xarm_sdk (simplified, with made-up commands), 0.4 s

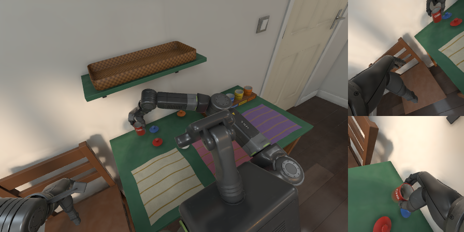R 676 118 849, 1 0 -100, 87 49 1, 47, tips 15 18 124, 24 80 125, 6 79 125, -10 42 56, -22 42 51. L 383 413 923, 0 0 -100, -100 0 0, 96, tips 15 12 123, 21 -106 124, 4 -106 125, -13 -107 122, -28 -104 102. Base. Camera 46 190 1416, 69 -30 -66, -48 -87 -10
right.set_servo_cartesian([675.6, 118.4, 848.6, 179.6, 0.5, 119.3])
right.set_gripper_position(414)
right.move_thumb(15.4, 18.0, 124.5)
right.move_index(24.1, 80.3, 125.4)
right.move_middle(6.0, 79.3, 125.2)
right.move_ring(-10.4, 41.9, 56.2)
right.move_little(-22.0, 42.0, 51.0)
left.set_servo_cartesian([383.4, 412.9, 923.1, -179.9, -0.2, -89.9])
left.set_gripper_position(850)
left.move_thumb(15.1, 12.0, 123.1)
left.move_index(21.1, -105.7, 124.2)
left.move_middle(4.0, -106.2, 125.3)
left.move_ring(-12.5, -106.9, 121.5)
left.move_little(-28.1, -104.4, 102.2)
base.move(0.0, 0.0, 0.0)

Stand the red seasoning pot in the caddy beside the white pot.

right.set_servo_cartesian([667.3, 39.8, 856.3, 179.6, 0.0, 115.8])
right.set_gripper_position(283)
right.move_thumb(16.3, 34.7, 122.0)
right.move_index(23.5, 71.9, 125.0)
right.move_middle(6.0, 70.7, 123.6)
right.move_ring(-10.7, 42.1, 56.1)
right.move_little(-21.3, 41.2, 51.7)
left.set_servo_cartesian([383.8, 411.9, 923.2, -180.0, -0.1, -89.9])
